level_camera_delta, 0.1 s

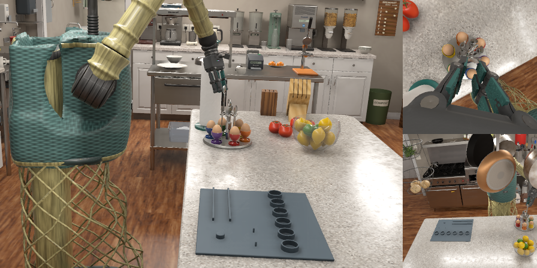R 100 422 2215, 28 91 -30, -66 -4 -75, 21. Base. Camera 665, 1 28 96, 100 -4 0

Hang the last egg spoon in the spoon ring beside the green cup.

R500506500500500500491 B500500500
